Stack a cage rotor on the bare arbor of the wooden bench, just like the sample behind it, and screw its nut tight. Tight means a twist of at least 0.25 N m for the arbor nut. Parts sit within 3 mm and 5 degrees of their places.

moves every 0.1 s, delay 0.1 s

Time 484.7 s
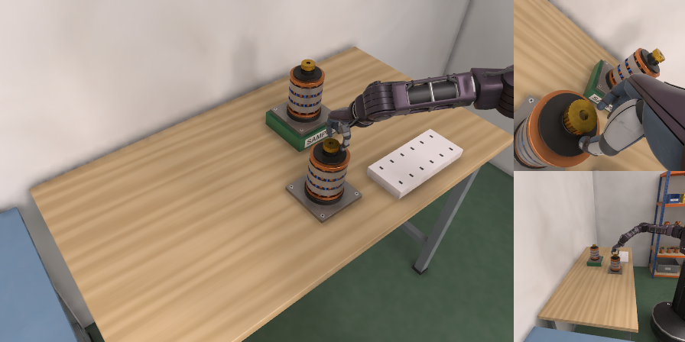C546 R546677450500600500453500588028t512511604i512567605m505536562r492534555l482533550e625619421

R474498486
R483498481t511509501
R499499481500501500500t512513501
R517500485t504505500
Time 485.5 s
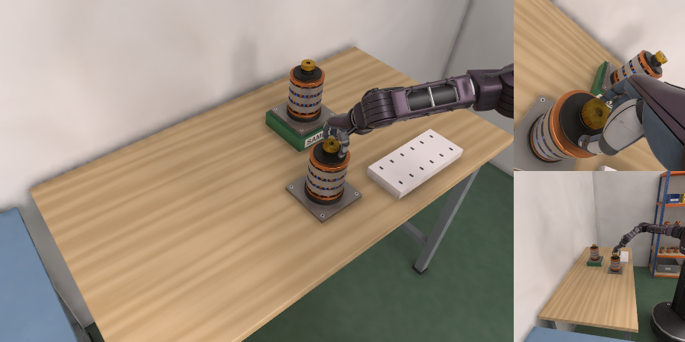C546 R547676444500600500453500589031t513512604i513576605m505536562r492534555l482533550e624619420

R499498515i500491500
R482499513i500498500
R469500505i500501500e469499494
R468500496e467499493
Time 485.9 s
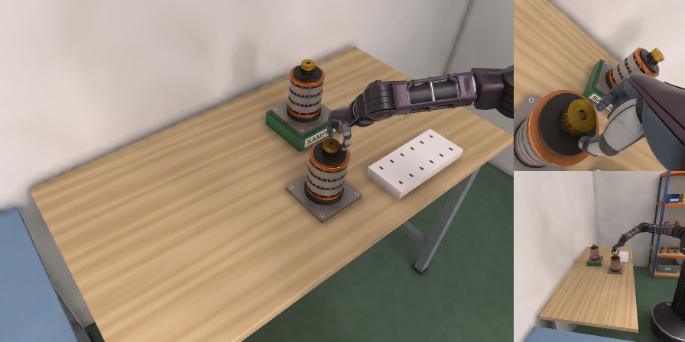C546 R546676450500600499454501589027t512511604i512565605m505536562r492534555l482533550e625619421

R474499487e475499494
R483499482t508510501e488498496
R501500482t507512500
R518500485t502504500
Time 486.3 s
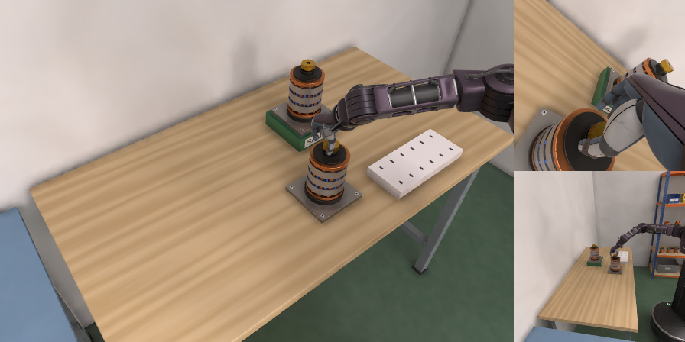C546 R537677445501600500453500589028t513510604i513567605m505536562r492534555l482533550e615619418

R531498493t499500500
R533499501
R527500511
R519499514i499489500
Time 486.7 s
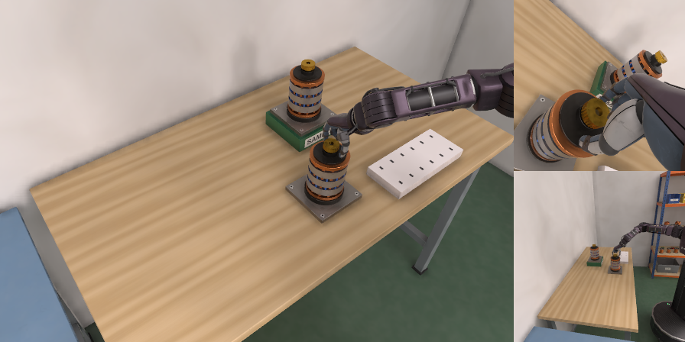C546 R547676444500600500453500589031t513512604i513576605m505536562r492534555l482533550e624619420

R509498510i500491500
Ri500498500
Ri500501500
hold
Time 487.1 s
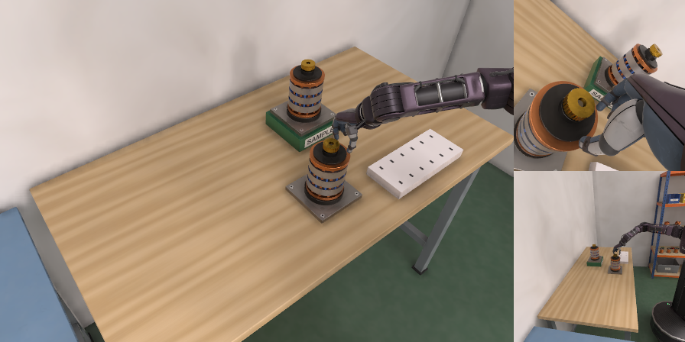C546 R551676448500600500454500589026t512512604i513565605m505536562r492534555l482533550e628619421

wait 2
R500499499
Rt500497500i500504501m500500504r500500501
Rt500491501i502511501m499503517r500498510l501498505
Rt500483500i503515500m498520535r498510535l501500522
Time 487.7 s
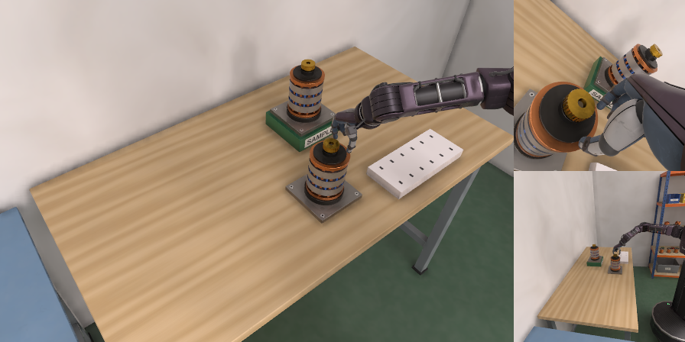C546 R550676448500600500454500589030t512510604i513569606m505536564r492533556l482533550e628619421

Rt500481499i505517499m498547538r498533545l498520539
Ri503512498m499545524r497555534l493551532
Rm500534507r499541514l493553513
Rm500515500r501521501l497531498
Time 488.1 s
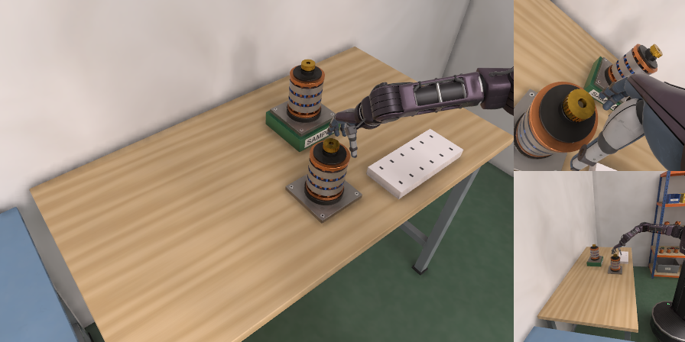C546 R550676448500600500454500589080t512491604i517588604m503580606r489573604l478565593e628619421

Rr501511498l500511495
Rl500505497
R500499499500498500500t500509501i500493501m500494500r500497499l500495502
R498499498500490500500t500516501i500484501m500488500r500489499l500489504
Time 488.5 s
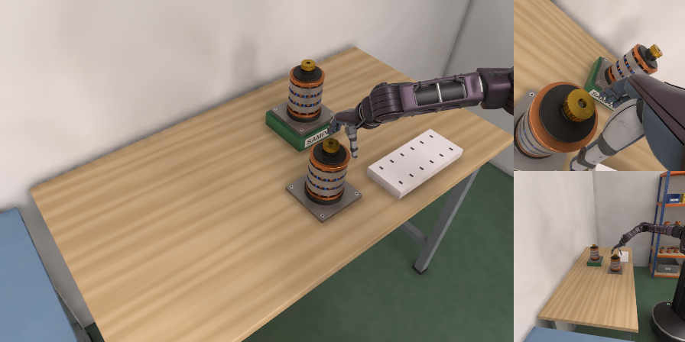C546 R550676448500600500454500589081t512490603i517589604m503589605r490589602l477584588e628619421

R497500498500480500500t500515501i500485501m500488500r500489500l500492503
R496500497500471500500t500506500i500495500m500488500r500489500l500496501
R495500497500467501500t500504500i500496500m500495500r500495500
R494500497500466501500m500495500r500496500
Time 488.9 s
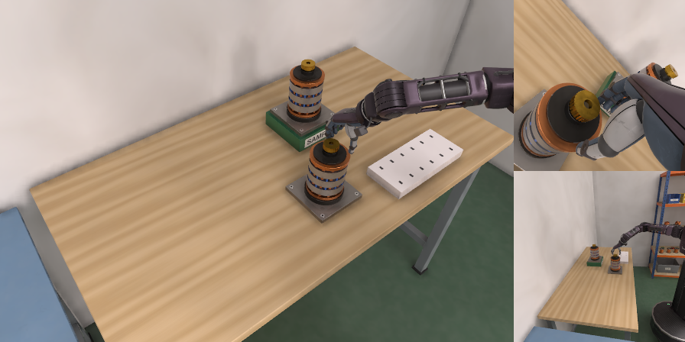C546 R549676447501600500430501572057t512505605i517574605m503574605r490574602l478571593e631620421

R494500497501465501500t500506500i500498500m500501500r500496500l499502499
R494500496501465500500t501510499i501495500m500499499l499501499
R494500496500465500500t501516498i501491500m500498499l499501499
R494500496500465500500t500497500i501497500m500498500r500501500l500503499e488504499
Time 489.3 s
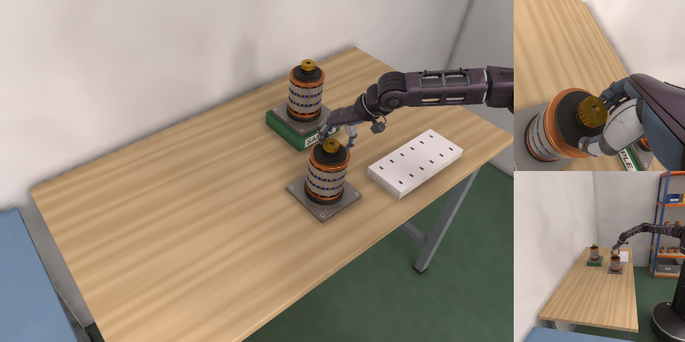C546 R546677447500600500405500533048t513513604i517574605m503572605r490570602l478569593e632621422

R495500497500465500500i501498500e483505498
R495499497501467501500i500499500l499504499
R495500497500472501500i499500500l499504499
R497500497500482500500i499500500
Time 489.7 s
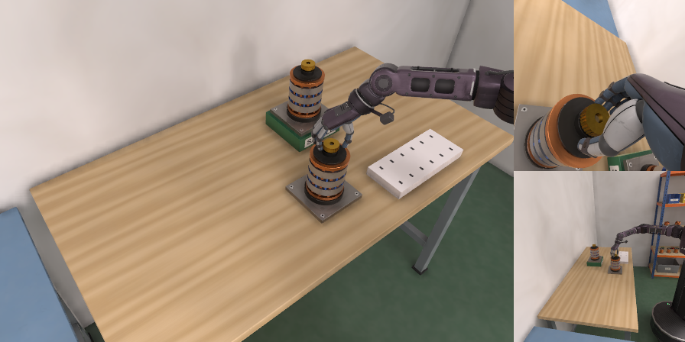C546 R544677446499600500401499488049t513509604i518570605m503571605r490571602l478569593e626623421

Ri500501500
Rl499503499
hold
hold
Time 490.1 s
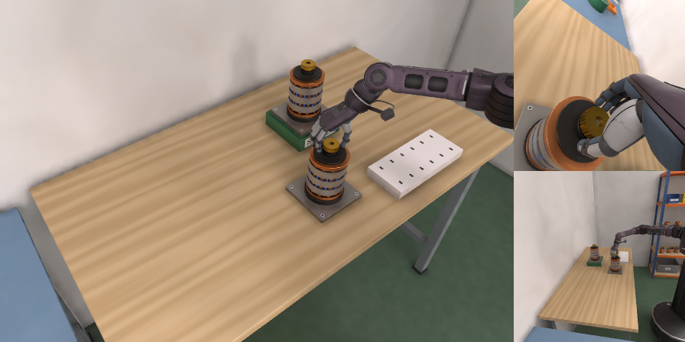C546 R543677445500600500403500478050t513508604i517571605m503571605r490571602l477570593e622625420

hold
hold
R500499500
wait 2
R501500498
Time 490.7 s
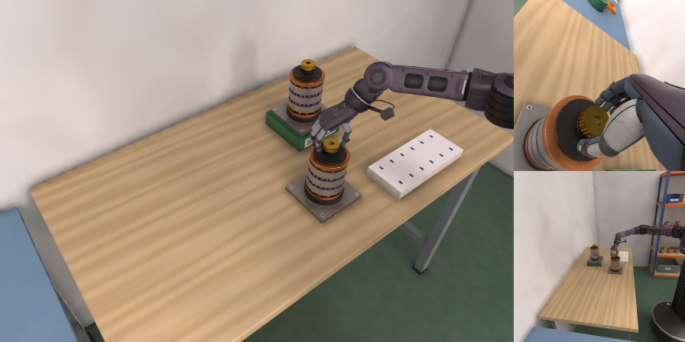C546 R543677446500600500403500478050t513508604i518571605m503571605r490571602l477570593e622625420

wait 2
Rt500505500i500495500m500495500r500495500l500501499
Rl500501499
Rt500505500i500495500m500495500r500495500l499501499
Rt500504500i500495500m500495500r500495500l499502498
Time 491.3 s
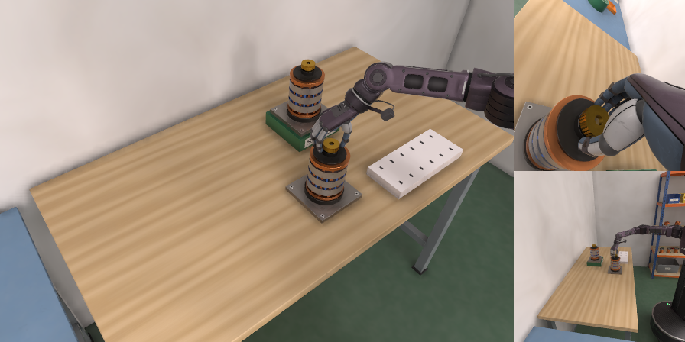C546 R544677446500600500403500478044t513511605i517568605m503567605r490568602l478569593e622625420

Rt500504500i500495500m500495500r499495500
Rt500504500i500495500m500495500r499495500l500504499
Rt500499500i500499500m500495500r500495500l500506499
Rt500507499i500496499m500498499r500496500l500501500
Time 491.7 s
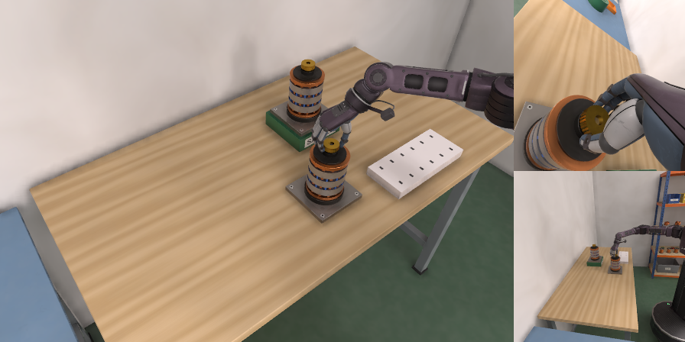C546 R544677446500600500403500478036t513514605i518563605m503562605r489562602l477571592e622625420

Rt502522494i500489497m500495498l500501500
Rt503535487i500482495m501492497l500499500
Rt504537486i499481495m501490497l500499500
Rt504536486i499479494m501488497r500498500
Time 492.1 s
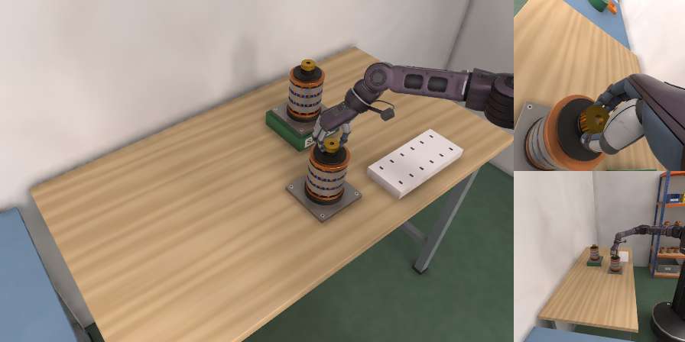C546 R544678446500600500403500478032t512517604i518562605m503562605r489558602l477574592e622625420

Ri499478494l500499500
Rm500488496
Rl500499500
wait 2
R499498498500506500500
R499498497500512500500
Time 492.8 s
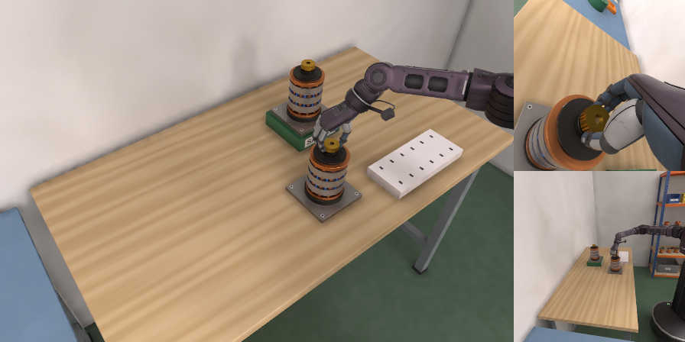C546 R544677446500600500402500478032t512517604i518562605m503561605r489556602l477571592e622625420

R499497497500515500500t506536485l500499500
R499498497500515500500
R499498498500516500500
R499498498500516500500
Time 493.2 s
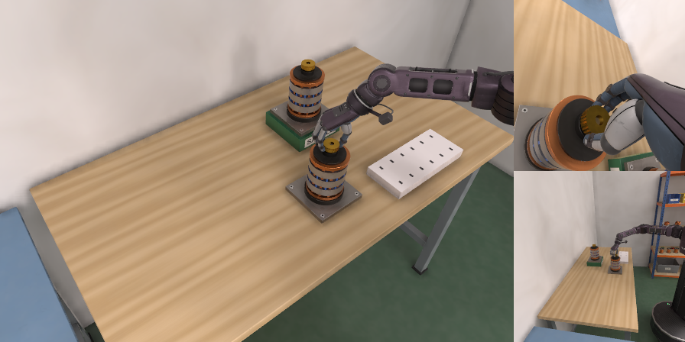C546 R544677446500600500400500495032t509517604i519561605m503562605r489556602l477570592e626623421

R499498499500516500500t511537485l500499500
R499498499501516501500
R499497499501513501500t513537485m500487496
R499498498500509500500
